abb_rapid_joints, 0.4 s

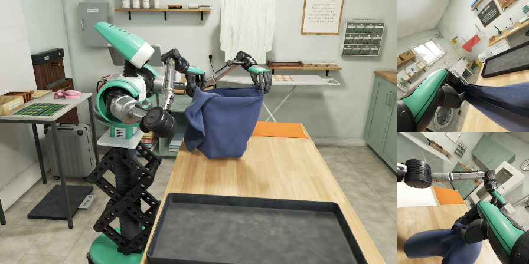R joints 86 45 -39 133 80 -89 41, 362 -47 500, 19 16 -97, 73 64 24, 2, tips 15 34 124, 21 49 125, 1 52 127, -13 48 122, -28 49 109. L joints 84 2 -27 55 66 -70 -27, 661 -51 498, 23 -39 -89, -46 76 -45, 0, tips 17 -45 122, 22 -57 127, 4 -53 126, -13 -47 122, -28 -49 109. Torso joints 286. Base. Camera 490 -1561 879, -8 93 -37, 100 8 0
T_ROB_R: MoveAbsJ [86.0,45.4,-39.4,133.2,80.5,-89.2,40.6], vmax, fine, tool0;
T_ROB_R: g_MoveTo 2.0;
T_ROB_R: Set_thumb [14.8,33.6,124.2];
T_ROB_R: Set_index [21.4,49.5,125.4];
T_ROB_R: Set_middle [1.0,51.6,126.8];
T_ROB_R: Set_ring [-12.6,48.1,121.9];
T_ROB_R: Set_little [-28.0,48.8,108.7];
T_ROB_L: MoveAbsJ [84.0,2.2,-27.2,55.0,66.0,-70.4,-27.2], vmax, fine, tool0;
T_ROB_L: g_MoveTo 0.0;
T_ROB_L: Set_thumb [16.8,-45.2,122.0];
T_ROB_L: Set_index [22.0,-57.2,127.1];
T_ROB_L: Set_middle [4.0,-53.0,125.8];
T_ROB_L: Set_ring [-12.7,-47.3,121.7];
T_ROB_L: Set_little [-28.0,-49.3,109.5];
Set_torso [285.7];
Set_base [0.0,0.0,0.0];

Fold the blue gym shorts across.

T_ROB_R: MoveAbsJ [77.9,56.5,-36.4,138.3,82.5,-84.7,37.2], vmax, fine, tool0;
T_ROB_R: g_MoveTo 0.0;
T_ROB_R: Set_thumb [18.7,68.1,108.4];
T_ROB_R: Set_index [18.9,29.8,116.0];
T_ROB_R: Set_middle [4.8,39.5,120.2];
T_ROB_R: Set_ring [-12.6,47.2,121.3];
T_ROB_R: Set_little [-27.7,49.6,109.6];
T_ROB_L: MoveAbsJ [80.6,-1.2,-29.3,54.4,63.9,-65.8,-27.5], vmax, fine, tool0;
T_ROB_L: Set_thumb [18.6,-69.1,109.6];
T_ROB_L: Set_index [19.4,-33.8,116.9];
T_ROB_L: Set_middle [4.7,-44.0,121.2];
T_ROB_L: Set_little [-27.9,-49.3,109.5];
Set_torso [286.8];
Set_base [0.0,0.1,0.0];
